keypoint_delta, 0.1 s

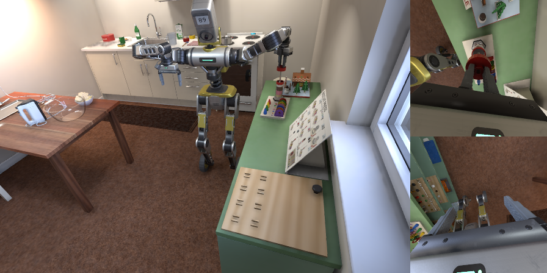R -260 525 1303, 0 100 0, -95 0 32, 110. L 467 551 1507, 0 100 0, 65 0 -76, 21. Base. Camera 831, -6 59 81, 100 10 0

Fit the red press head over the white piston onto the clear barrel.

L500510500487500516513500484 B500500500
